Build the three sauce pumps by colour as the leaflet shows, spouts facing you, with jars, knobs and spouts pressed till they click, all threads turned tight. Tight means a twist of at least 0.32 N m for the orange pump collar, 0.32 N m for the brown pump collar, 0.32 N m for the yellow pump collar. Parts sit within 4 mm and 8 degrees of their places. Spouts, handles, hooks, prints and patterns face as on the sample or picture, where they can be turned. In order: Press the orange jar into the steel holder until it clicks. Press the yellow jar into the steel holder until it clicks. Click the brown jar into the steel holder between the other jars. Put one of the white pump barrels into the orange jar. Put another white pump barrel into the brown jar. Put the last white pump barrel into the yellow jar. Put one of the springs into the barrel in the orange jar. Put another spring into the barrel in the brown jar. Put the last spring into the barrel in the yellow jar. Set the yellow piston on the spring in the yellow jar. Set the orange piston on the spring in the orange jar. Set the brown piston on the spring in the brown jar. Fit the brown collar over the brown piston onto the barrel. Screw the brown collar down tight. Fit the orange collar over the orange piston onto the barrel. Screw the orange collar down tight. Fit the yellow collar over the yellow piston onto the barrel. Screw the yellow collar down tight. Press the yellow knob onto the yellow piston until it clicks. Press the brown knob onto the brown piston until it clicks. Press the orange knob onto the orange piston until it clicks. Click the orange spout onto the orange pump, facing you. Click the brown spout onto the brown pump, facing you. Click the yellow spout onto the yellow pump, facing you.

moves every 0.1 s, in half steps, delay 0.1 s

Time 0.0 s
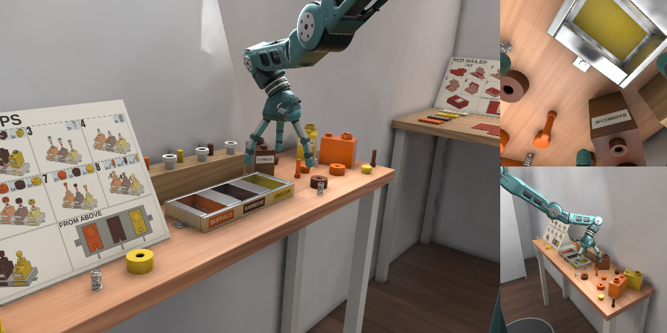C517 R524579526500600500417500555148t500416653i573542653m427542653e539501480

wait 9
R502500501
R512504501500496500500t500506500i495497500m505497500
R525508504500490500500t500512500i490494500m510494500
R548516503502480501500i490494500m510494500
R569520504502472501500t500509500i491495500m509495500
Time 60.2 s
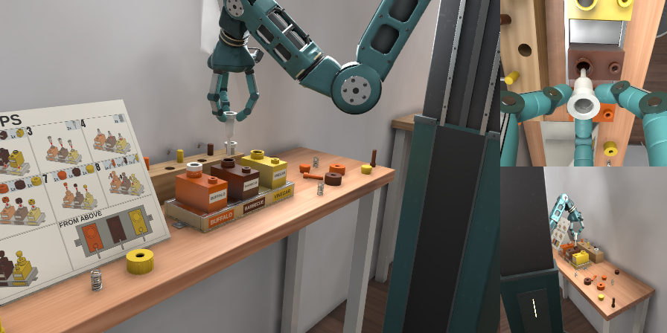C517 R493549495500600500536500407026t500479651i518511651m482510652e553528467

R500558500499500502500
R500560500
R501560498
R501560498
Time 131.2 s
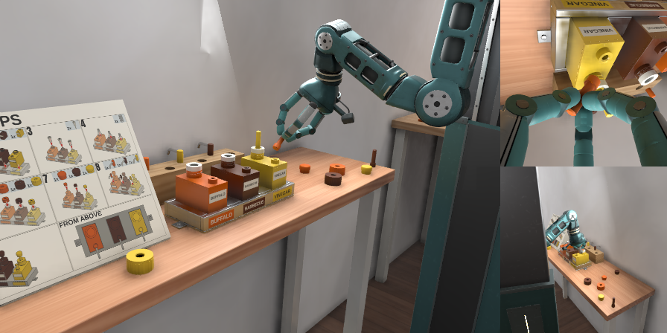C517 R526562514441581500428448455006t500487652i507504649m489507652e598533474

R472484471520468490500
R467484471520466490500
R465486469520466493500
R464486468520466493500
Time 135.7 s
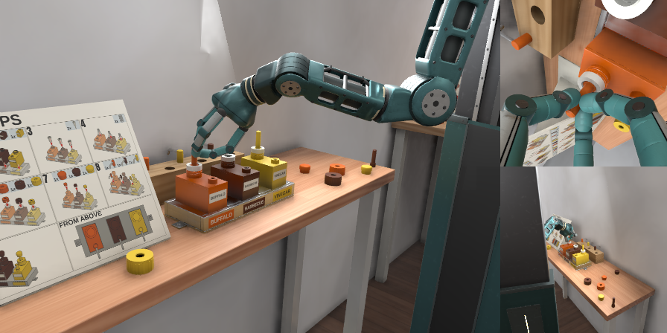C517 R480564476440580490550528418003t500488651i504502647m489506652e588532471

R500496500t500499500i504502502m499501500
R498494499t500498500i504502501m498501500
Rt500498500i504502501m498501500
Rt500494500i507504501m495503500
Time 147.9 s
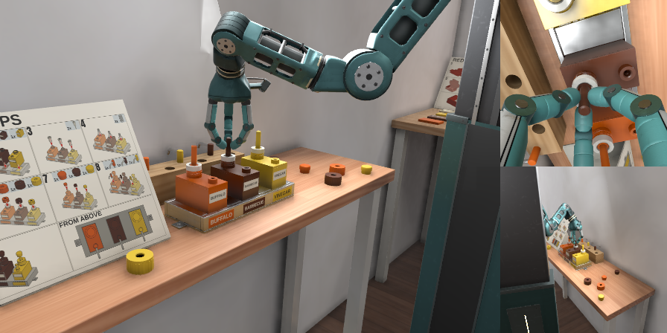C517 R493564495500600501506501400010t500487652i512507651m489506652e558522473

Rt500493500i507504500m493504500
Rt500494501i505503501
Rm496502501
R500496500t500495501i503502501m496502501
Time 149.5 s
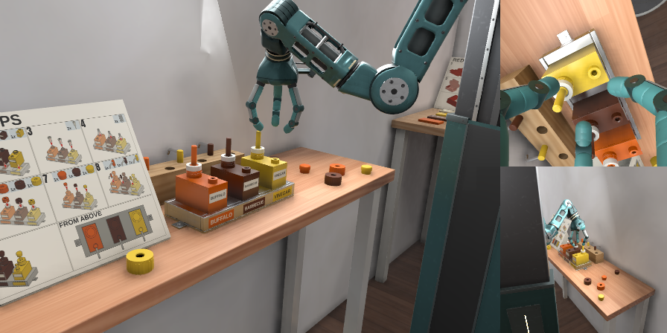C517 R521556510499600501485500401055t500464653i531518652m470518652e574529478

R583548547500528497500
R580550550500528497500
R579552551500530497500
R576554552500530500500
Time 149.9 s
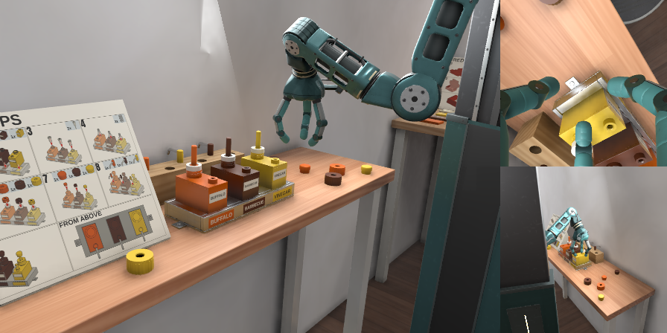C517 R537566520500600499466499406055t500464653i531518652m470518652e586532478

R576554552501530498500
R573556549501530498500
R570558547501532498500
R562556541503530500500
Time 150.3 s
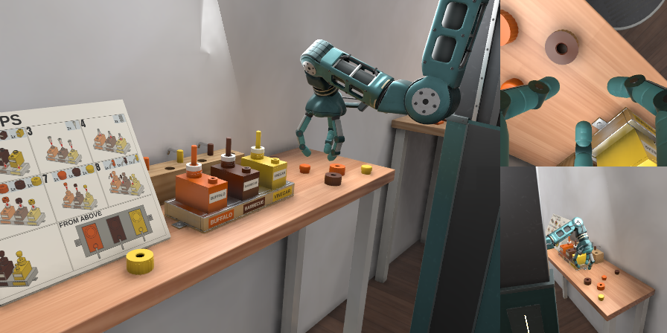C517 R553578530500600499446499416055t500464653i531518652m470518652e594533477

R544548528503524500500
R524538515500516500500
R510522507500508500500
hold
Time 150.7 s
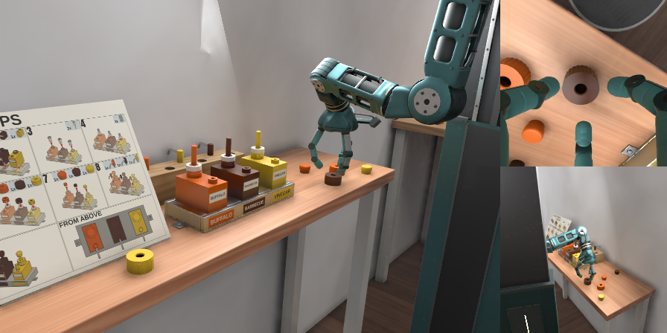C517 R561587536500600499434499425055t500464653i531518652m470518652e596533476

hold
hold
hold
R500508500
R502518501
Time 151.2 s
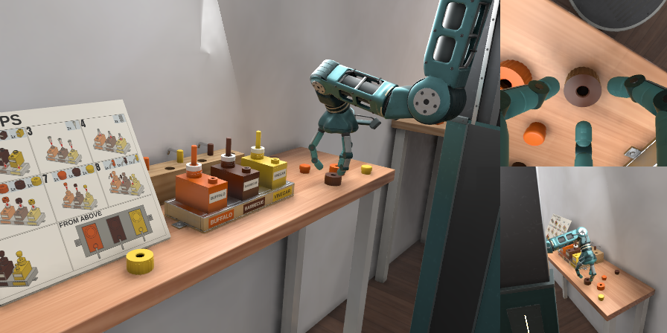C517 R561587536500600499434500425055t500464653i531518652m470518652e596533476

R502526501
R502528501
R500524500
R500518500
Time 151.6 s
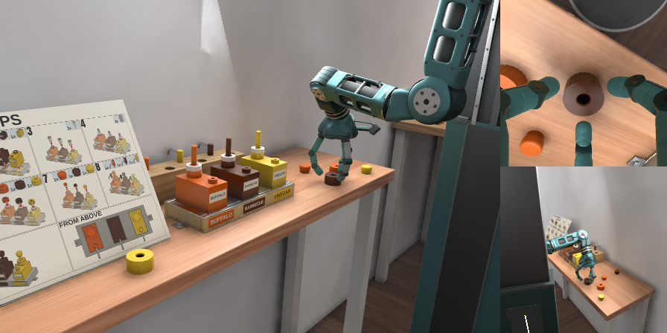C517 R561592536500600499434500425055t500464653i531518652m470518652e596533476

hold
hold
R500500500
hold
Rt500503500i498499500m502499500
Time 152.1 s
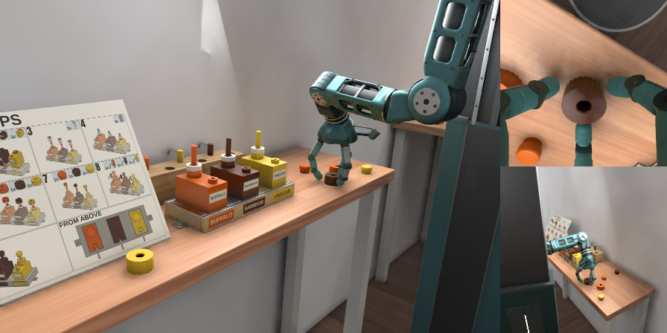C517 R561594536500600499434500425055t500464653i531518652m470518652e596533476

Rt500505500i496498500m504498500
Rt500505500
Rt500505500i496498500m504498500
Rt500504500i496498500m504498500
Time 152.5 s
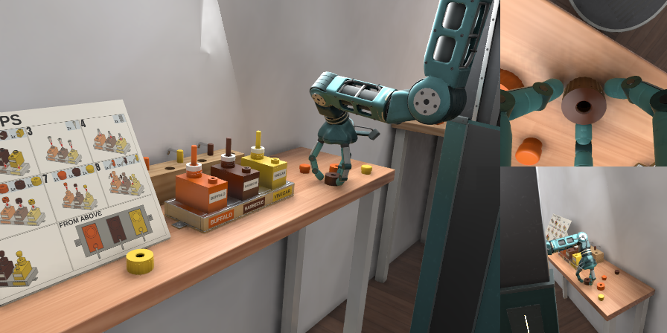C517 R561594536500600499434500425047t500469653i528516652m473516652e596533476

Rt500503499i497498499
Rt500506498i493496498m507496498
Rt500509497i489493496m511494496
Rt500510497i488493495m512493495
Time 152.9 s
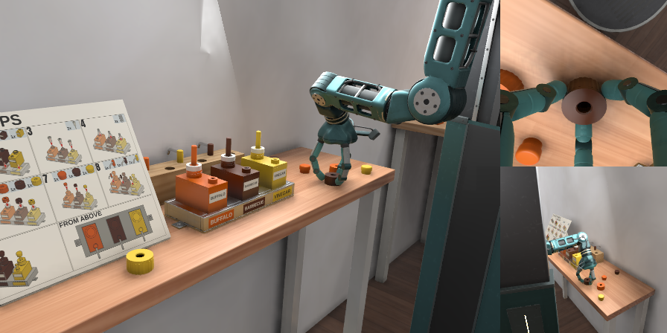C517 R561594536500600499434500425040t500472652i525514652m476514652e596533476

Rt500509497
hold
hold
R498480499501496498500
R492460494501492498500
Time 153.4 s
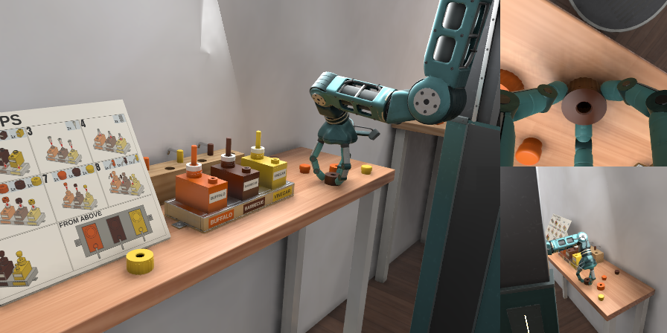C517 R561594536500600499434500425038t500473652i524514652m476514652e596533476

R474444481500484500500
R455440467500476500500
R435438454500470500500
R423440445500468500500
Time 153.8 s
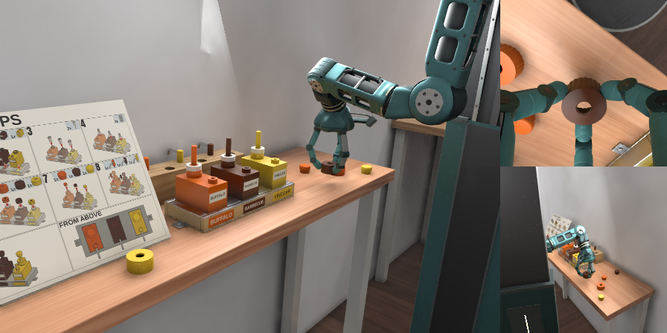C517 R556584533500600500442500419038t500473652i524514652m476514652e596533476

R419442442499468502500
R417442441499468502500
R417444441499470502500
R418444439500470500500
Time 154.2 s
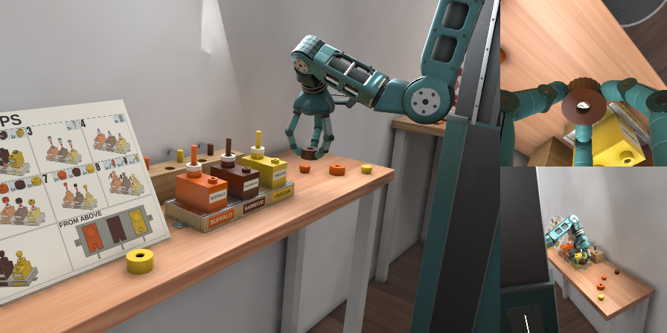C517 R540572521500600501462501408038t500473652i524514652m476514652e591533476

R418444439500470500500
R417444441499470502500
R413448445499470502500
R408452449499472502500
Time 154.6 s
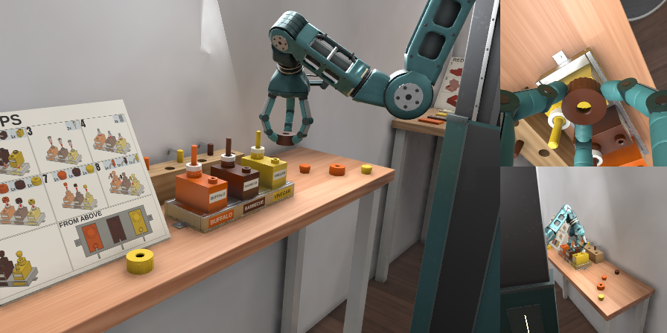C517 R524561508500600501482501402038t500473652i524514652m476514652e579530476

R402458454499474502500
R400466460497476500500
R409482468498480499500
R425498477498482499500
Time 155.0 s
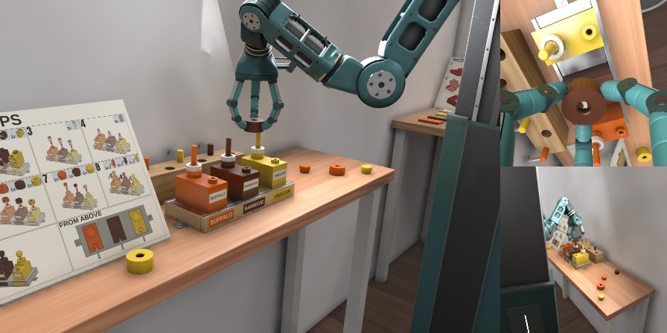C517 R504552498500600501501501400038t500473652i524514652m476514652e563525475

R454516485499488502500
R479526494499494502500
R496522499
hold
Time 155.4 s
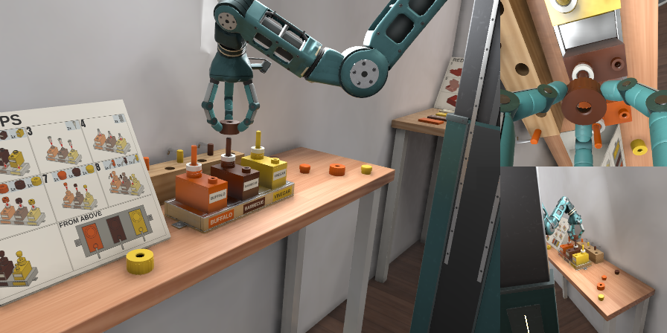C517 R493554495500600500510500401038t500473652i524514652m476514652e556521474

hold
hold
R500508500
R500518500
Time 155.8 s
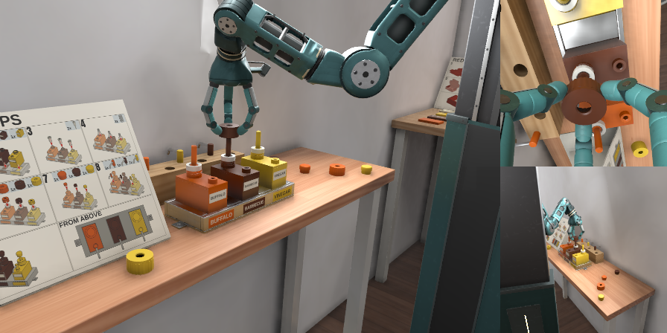C517 R493555495500600500510500401038t500473652i524514652m476514652e557521474

R503532500
R503544500
R500550500
R500548500
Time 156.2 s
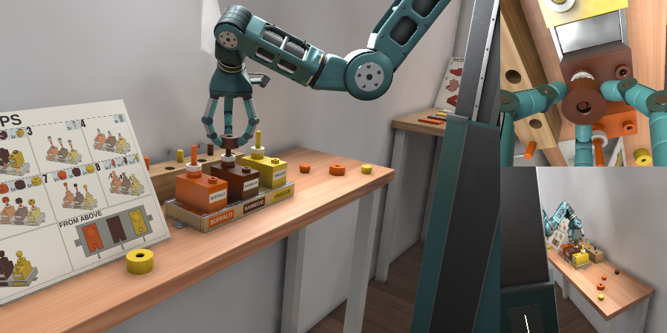C517 R493563495500600500510500401038t500473652i524514652m476514652e558522474

R500536500
R500522500
hold
hold
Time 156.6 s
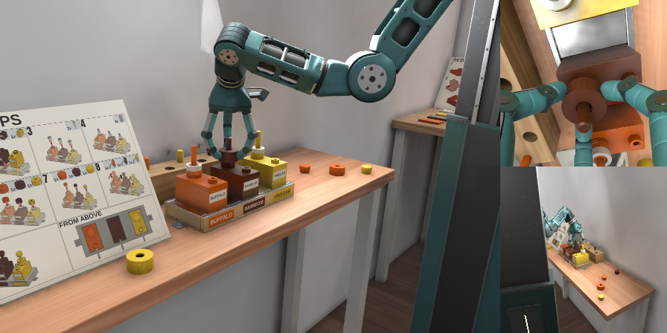C517 R493569495500600500510500401038t500473652i524514652m476514652e560523474

hold
R500500500
R500500500500506500500
R500500500500544500500
R500500500500580500500
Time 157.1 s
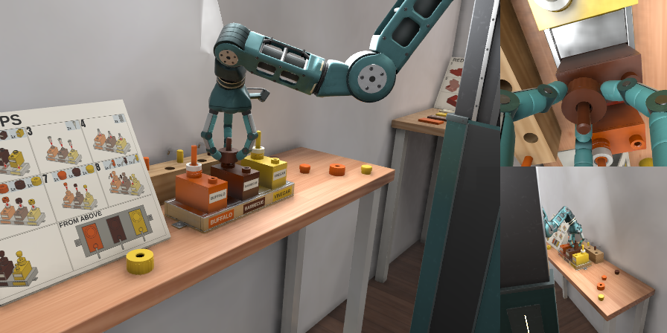C517 R493569495500600500507500400038t500473652i524514652m476514652e560523474

R500500500503566500500
R500498500501528498500
hold
hold
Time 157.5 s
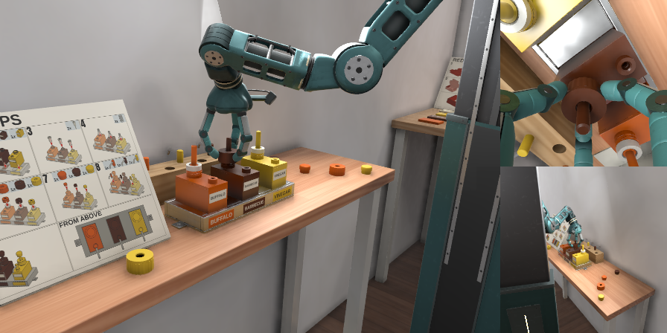C517 R493569495500600500470501405038t500473652i524514652m476514652e554519474

Rt500506498i492495497m509495497
R500496500t500502499i497498499m503498499
R500498500t500499500i501500500m499500500
R499500502500498500500t500499500i501501500
R494500505500484500500t500498500i501501500m498501500
R488500509500470500500t500498500i502501500m498501500
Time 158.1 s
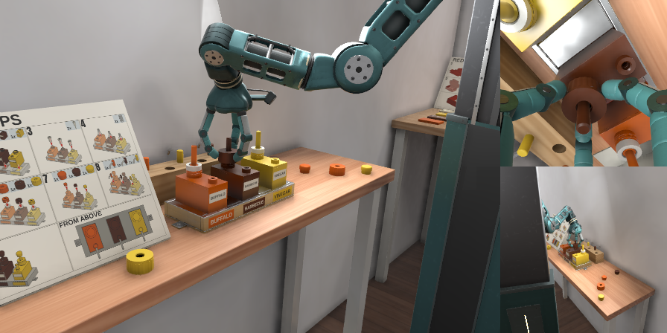C517 R493569495500600500471500404042t500471652i526515652m475514652e553519474

R484502511500462500500t500494500i504502500m495503500
R482502511499462502500t500489500i508505499m490506500
R480502510500460503500t500484500i513507499m486508500
R478502509502462501500t500482500i516509498m484509500
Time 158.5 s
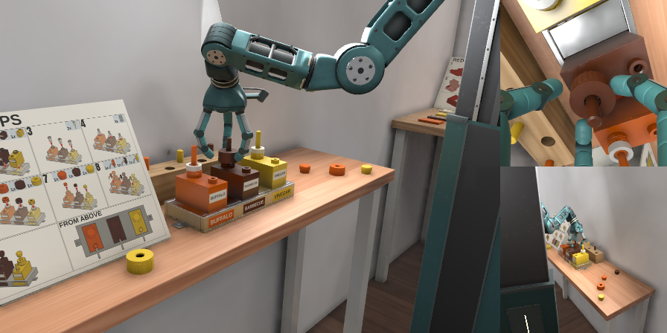C517 R490569496500600500494500400056t500466652i535520653m471517652e554520474

R478502509500474500500t500481500i519511498m483510500
R481500508500490500500t500481500i522513497m483510500
R484500508t500482500i519511498m483510500
R485500506t500482500i512507501m483510500
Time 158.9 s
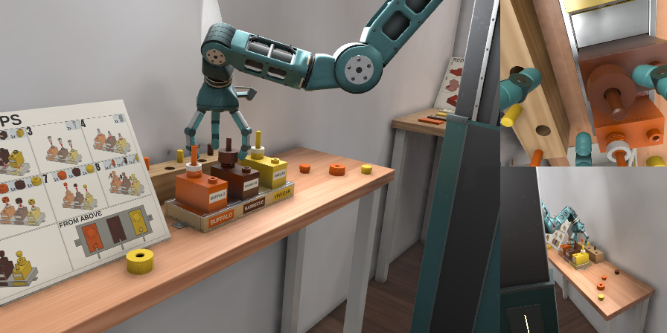C517 R486569498500600500512500401102t500443653i556532651m452528653e554519475

R489500504t500485500i506503502m486508500
R494500501t500489500i501501502
R497500500
Rt500499500
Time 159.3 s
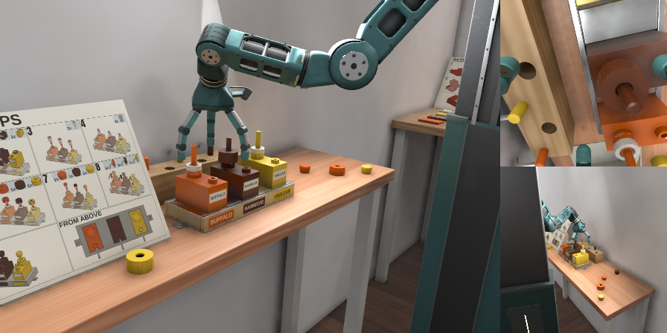C517 R484569499500600500512500401139t500423653i569540652m434538653e551518476

hold
hold
R485498506
R473498510
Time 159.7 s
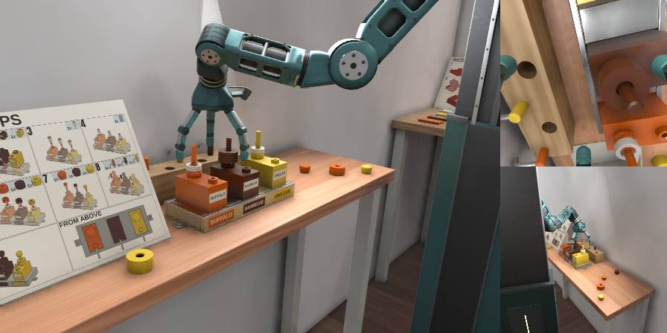C517 R483569499500600500512500401140t500422653i568539652m433539653e551517476

R470498500
R472500487
R469500482i494497502
R464498488i492495503
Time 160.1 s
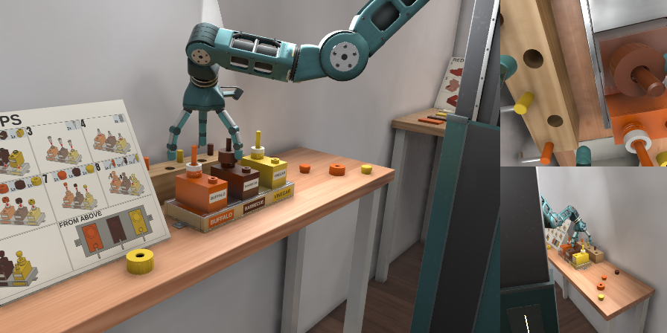C517 R478570498500600500512500401145t500422653i575543650m433539653e547514476

R464498498i489494504
R463498510i487493505
R468498523i486492505
R475498534i485491505
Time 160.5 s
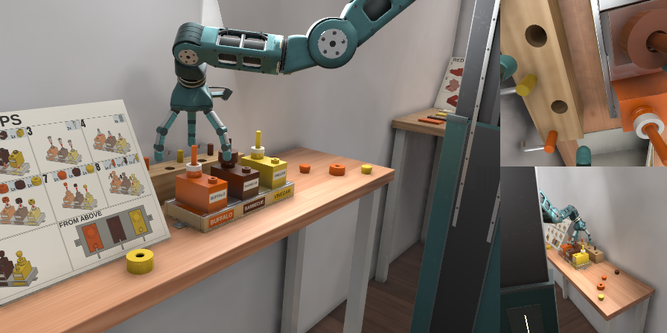C517 R472570497500600500511500401144t500422653i574543650m433539653e540508475

R487500540i487493504
R501504543
R509502534i502501500
R515500526i507504498
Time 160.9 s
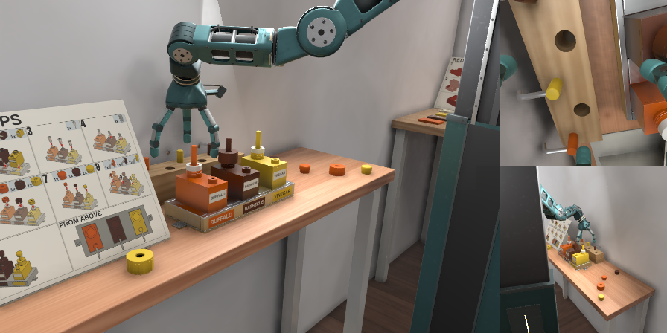C517 R469570505500600500511500401133t500422653i560534655m433539653e536503479

R521500518
R528500513i505503498
R534502505i506503498
R535502496i508505498
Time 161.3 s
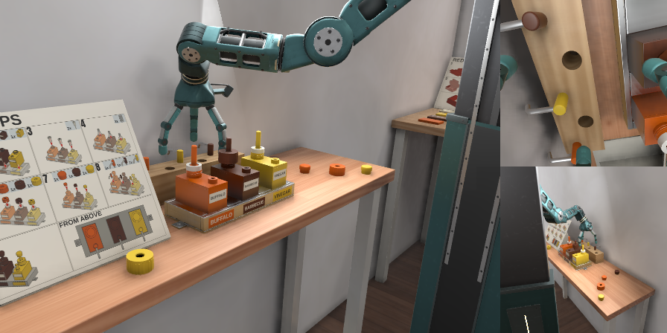C517 R473569508500600500512500401135t500422653i561535654m433539653e540508481

R535502483i510506497
R530502473i512507496
R520502463i512507496
R507502458i511506496
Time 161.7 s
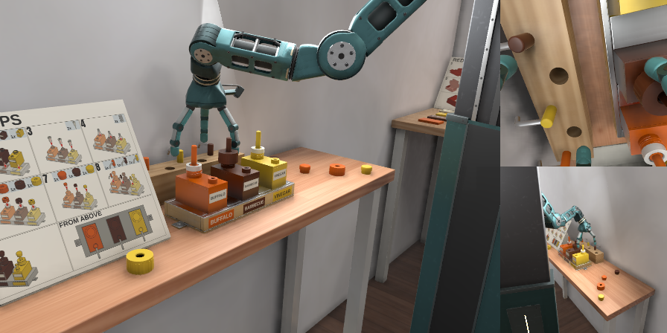C517 R480570507500600501513501401138t500422653i566538653m433539653e547514479

R494500458
R485498464
R479500472i498499500
R473500480i496498501
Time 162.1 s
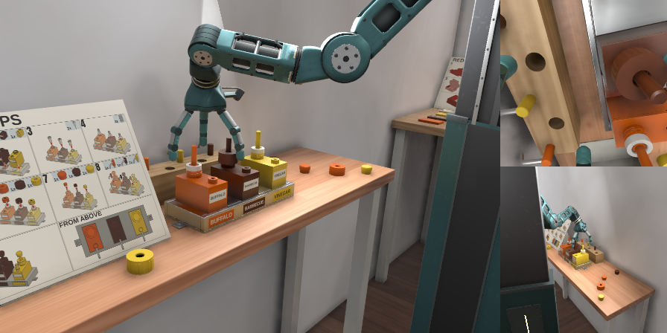C517 R478570498500600501513501401146t500422653i576544649m433539653e547514476

R469500492i494497502
R466498499i492495503
R466498509i490494505
R467498521i487492506
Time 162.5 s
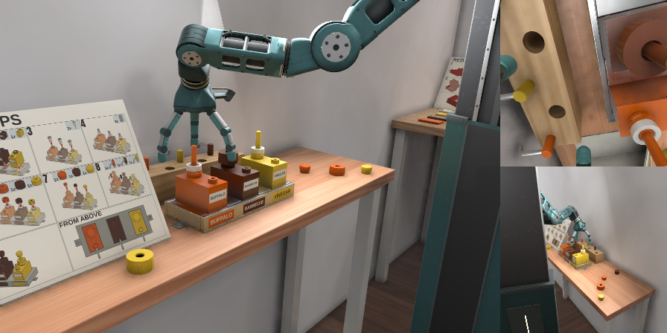C517 R474570497500600500512500401147t500422653i578545648m433539653e542510475

R475500531i485491506
R486500542i484491506
R500502547i487493504
R513504547
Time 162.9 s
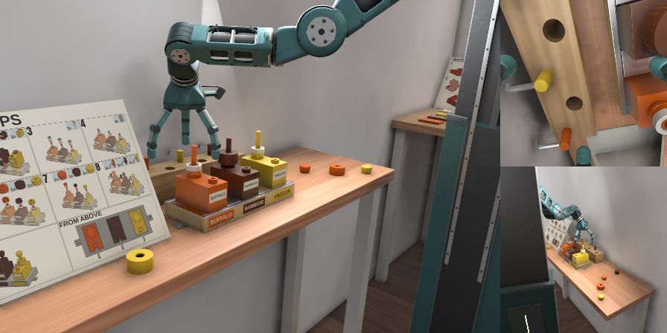C517 R468570501500600500510500401137t500422653i565537654m433539653e536503477

R519502532i501500500
R523500520i506503498
R527500510i507504498
R531500505i506503498
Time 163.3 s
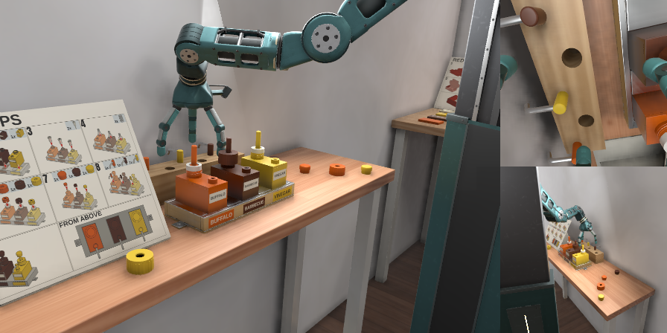C517 R472570508500600500512500401135t500422653i562536654m433539653e539506480

R535502496i508504498
R535502486i510506497
R530502473i511506497
R520502463i512507496
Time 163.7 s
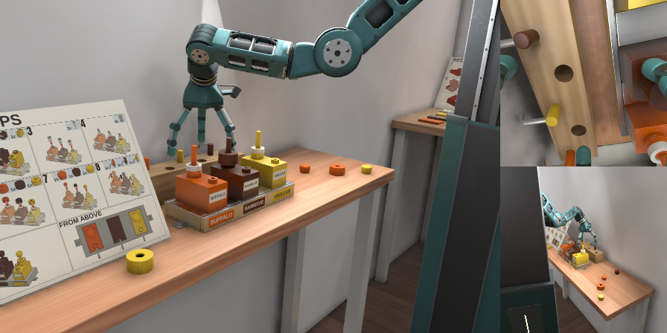C517 R478570508500600500513500401135t500422653i562536654m433539653e545512480

R508502456i511506496
R495498459i507504497
R492498474i502501499
R494500491i499499500
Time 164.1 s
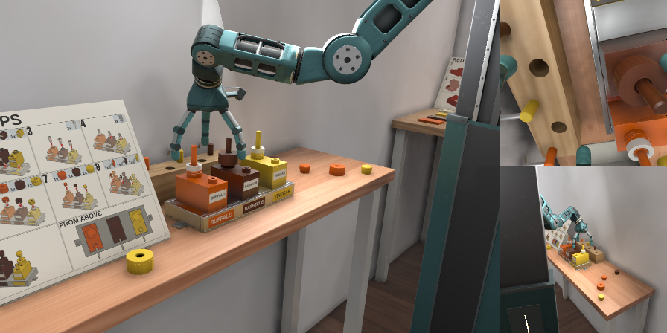C517 R480570501500600501513501401145t500422653i575543650m433539653e548515477

Ri496498501
Ri495497502
Ri494496502
Ri493496503
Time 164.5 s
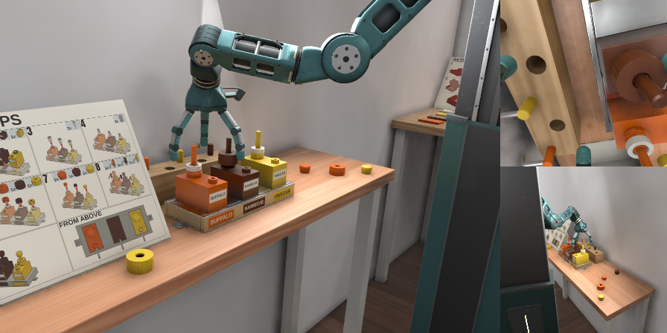C517 R480570500500600500512500401145t500422653i574543650m433539653e548515476

R494500495i492495503
R487500488i491495503
R476500482i490494503
R468500483
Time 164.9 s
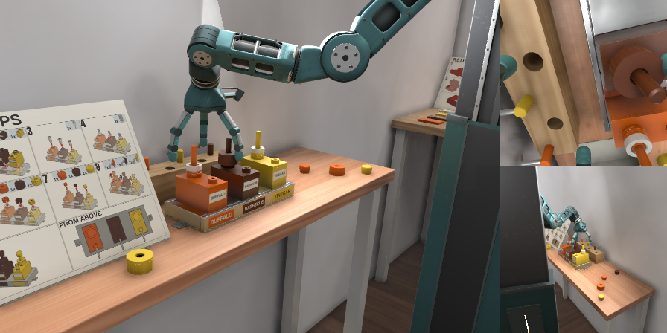C517 R479570499500600500512500401144t500422653i573542650m433539653e547514476

R463498493i488493504
R460498503i486492505
R462498517i485491505
R470498527i485491505
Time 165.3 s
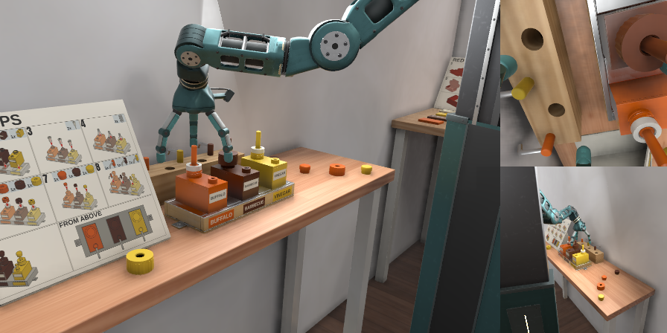C517 R473570496500600500511500401143t500422653i572542651m433539653e541509475

R481500536i488493503
R491502538
R499500534i503502499
R508500529i508505498
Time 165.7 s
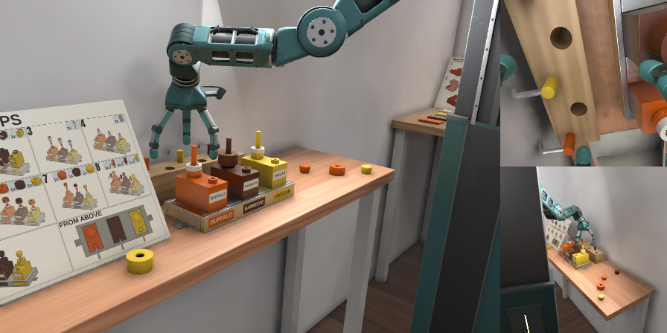C517 R469570503500600500512500401132t500422653i558534655m433539653e536503478

R518500523i509505498
R523500520
R529502514i505503499
R535502506i507504498
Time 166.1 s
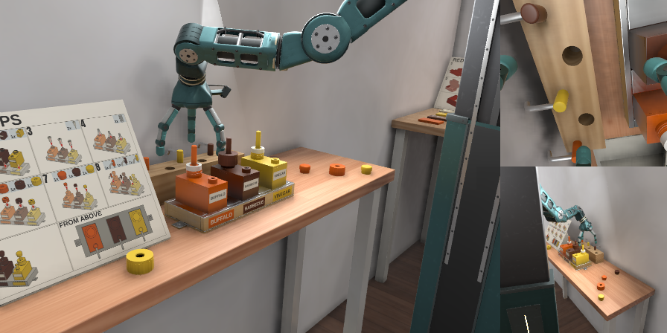C517 R472570508500600500512500401136t500422653i563536654m433539653e539506480

R536500495
R533500482i509505497
R526500472i510506497
R519500464i512507496
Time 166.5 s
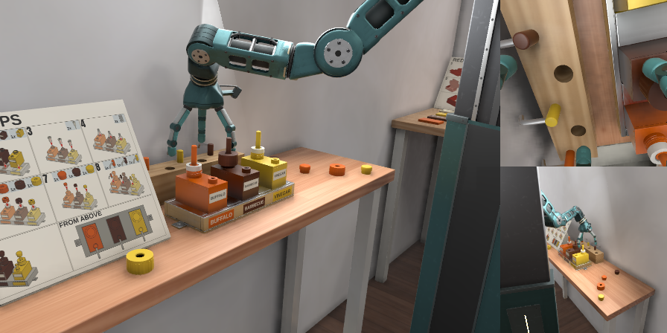C517 R478570508500600501513501401136t500422653i562536654m433539653e546513480

R509500457
R495498456i507504497
R486498462
R479500472i499499500
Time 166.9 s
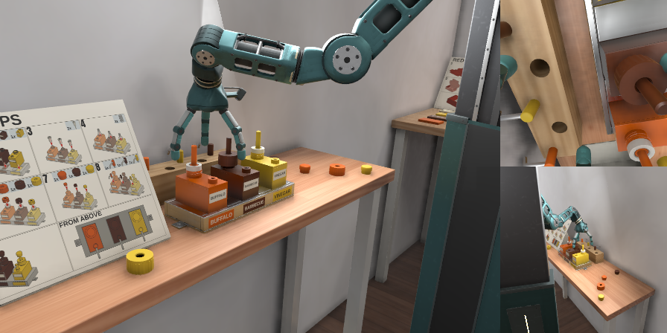C517 R480570501500600501513501401146t500422653i575544650m433539653e548515477

R476500482i496498501
R470500490i494497502
R470498497i492496503
R466498505i490494504
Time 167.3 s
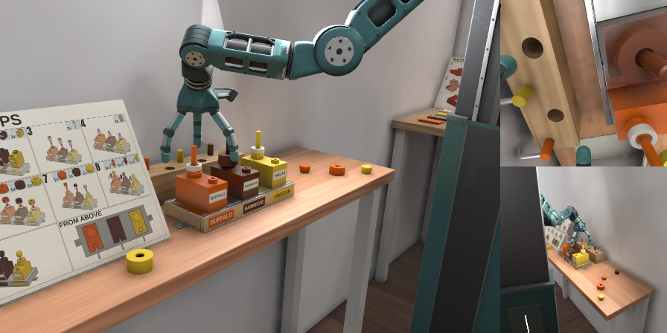C517 R475570497500600500512500401147t500422653i578545648m433539653e544511475

R468498516i487493505
R471498528i485492505
R481494533i484491506
R488488529i487492504
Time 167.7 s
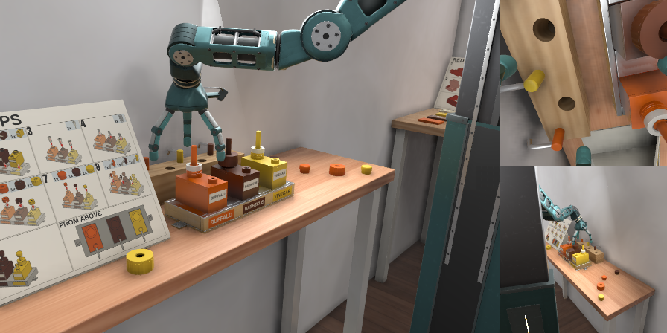C517 R469570498500600500510500401142t500422653i571541651m433539653e537505476

R495484526i490494503
R497484518i501501500
R500488500i506503499
R505494476i507504498
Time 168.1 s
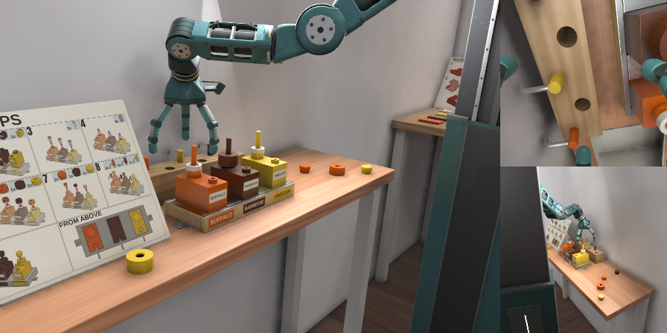C517 R468567504500600500511500401135t500422653i562536654m433539653e535503478

R515500464
R526500465
R538500479
R544500491
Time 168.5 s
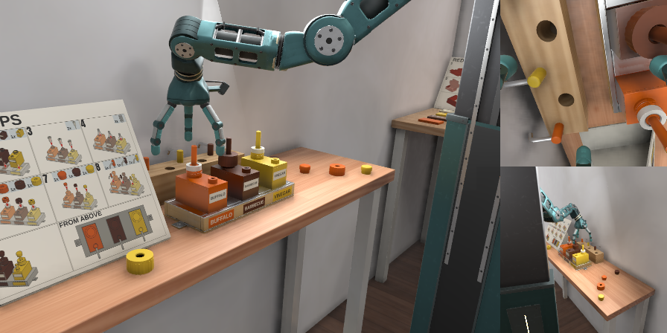C517 R472567497500600500512501401139t500422653i567539652m433539653e539507476

R544500508
R537500520
R525500524
R512500514
